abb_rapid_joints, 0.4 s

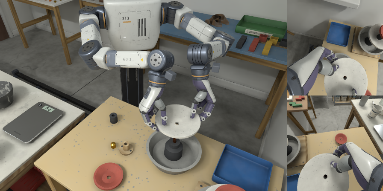R joints 84 1 -67 55 44 -99 132, 725 -5 206, 32 40 -86, 23 -91 -34, 11, tips 15 35 124, 24 66 125, 7 56 126, -10 43 56, -22 42 51. L joints 81 26 -66 75 59 -92 138, 713 125 209, 37 -58 -73, -16 -81 57, 7, tips 15 -40 123, 23 -66 125, 5 -58 125, -10 -43 56, -22 -42 51. Torso joints 635. Base. Camera 1250 -162 782, -76 14 -63, 18 98 0
T_ROB_R: MoveAbsJ [83.9,1.0,-66.6,54.5,43.8,-99.0,131.5], vmax, fine, tool0;
T_ROB_R: g_MoveTo 10.9;
T_ROB_R: Set_thumb [15.5,34.9,123.5];
T_ROB_R: Set_index [23.7,65.7,125.4];
T_ROB_R: Set_middle [6.7,55.8,125.8];
T_ROB_R: Set_ring [-10.4,42.9,55.9];
T_ROB_R: Set_little [-22.2,42.0,50.8];
T_ROB_L: MoveAbsJ [80.9,25.9,-65.6,75.2,59.4,-91.6,138.3], vmax, fine, tool0;
T_ROB_L: g_MoveTo 6.8;
T_ROB_L: Set_thumb [14.7,-39.9,123.3];
T_ROB_L: Set_index [23.3,-65.6,125.1];
T_ROB_L: Set_middle [5.4,-57.8,125.2];
T_ROB_L: Set_ring [-10.2,-43.0,56.1];
T_ROB_L: Set_little [-21.9,-41.5,50.7];
Set_torso [634.8];
Set_base [0.0,0.0,0.0];

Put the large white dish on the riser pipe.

T_ROB_R: MoveAbsJ [82.7,1.9,-66.6,56.4,43.2,-98.4,132.5], vmax, fine, tool0;
T_ROB_R: g_MoveTo 0.0;
T_ROB_R: Set_thumb [12.3,49.6,118.5];
T_ROB_R: Set_index [22.7,60.0,123.6];
T_ROB_R: Set_middle [5.9,47.2,121.4];
T_ROB_R: Set_ring [-10.7,43.1,55.9];
T_ROB_R: Set_little [-21.7,41.5,51.0];
T_ROB_L: MoveAbsJ [80.4,25.9,-66.0,75.9,58.4,-91.2,138.8], vmax, fine, tool0;
T_ROB_L: g_MoveTo 0.0;
T_ROB_L: Set_thumb [13.9,-52.0,119.0];
T_ROB_L: Set_index [22.7,-60.7,123.3];
T_ROB_L: Set_middle [5.2,-47.7,120.0];
T_ROB_L: Set_ring [-10.6,-42.5,55.7];
T_ROB_L: Set_little [-21.5,-41.5,50.6];
Set_base [-0.1,-0.1,0.0];
